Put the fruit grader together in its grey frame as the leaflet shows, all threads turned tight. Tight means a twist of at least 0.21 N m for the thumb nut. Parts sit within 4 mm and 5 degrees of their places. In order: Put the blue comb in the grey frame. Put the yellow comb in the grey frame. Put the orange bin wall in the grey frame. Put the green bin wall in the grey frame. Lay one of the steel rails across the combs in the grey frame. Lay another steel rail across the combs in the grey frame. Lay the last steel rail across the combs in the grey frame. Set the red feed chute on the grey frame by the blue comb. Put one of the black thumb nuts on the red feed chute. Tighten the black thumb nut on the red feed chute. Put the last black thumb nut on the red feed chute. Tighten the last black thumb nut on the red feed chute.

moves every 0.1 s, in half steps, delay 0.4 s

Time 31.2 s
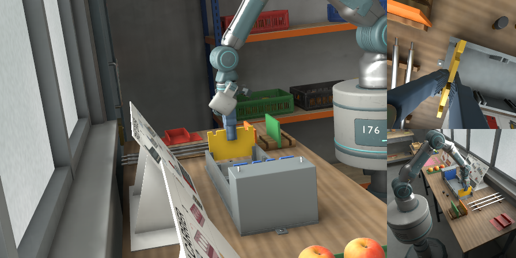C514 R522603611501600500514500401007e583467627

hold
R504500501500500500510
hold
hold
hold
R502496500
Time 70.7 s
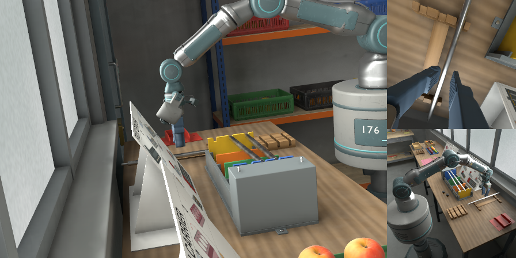C514 R479610633500600500517500402025e562497639

hold
hold
R500524500
R498550502500500498500
R499556504
R501536506
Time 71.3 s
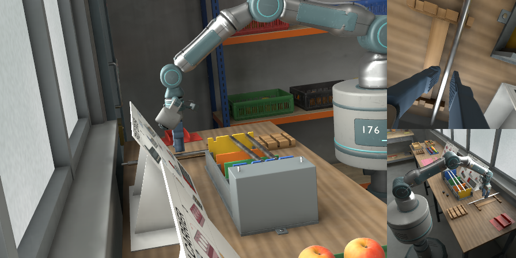C514 R478614634500600500515500401025e561501640

R503514507
hold
hold
hold
R504496501500500500475
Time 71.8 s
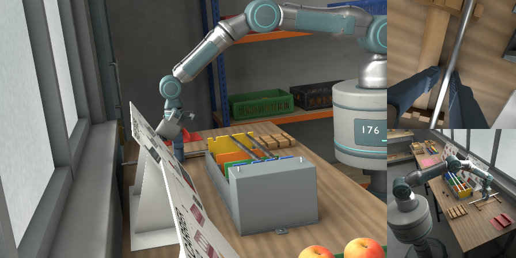C514 R477623634501600500515500401025e558509640

hold
hold
R502496500
R510486502
R524468504
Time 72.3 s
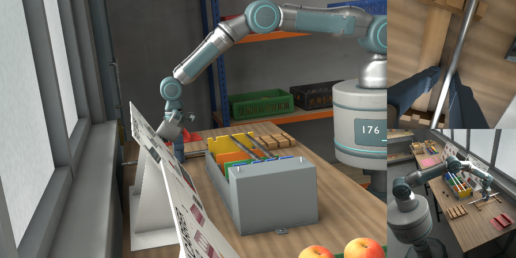C514 R477624634501600500515500401023e558509640

R536440504
R540414503
R543400496
R549398489
R557402478500496500500
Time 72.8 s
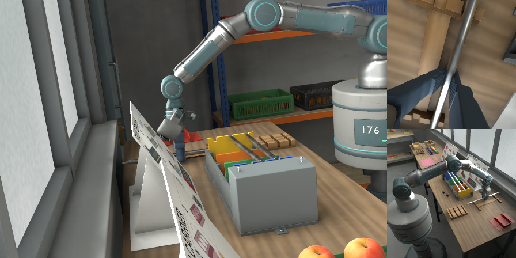C514 R479622635501600500515500401013e559505640

R563408467500494500500
R567416457500482500500
R569424447500462500500
R570432440500448500500
R571440432500444500500
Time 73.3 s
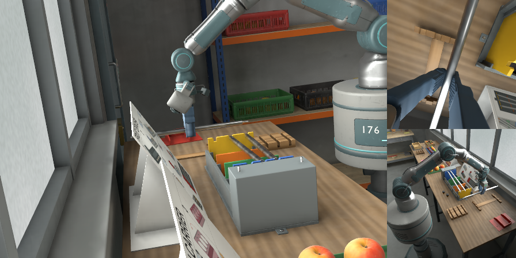C514 R491599633499600500516500401013e570481640

R572448428500444502500
R571456422498444502500
R568466415498444502500
R565476410498444500500
R560486405498444500500
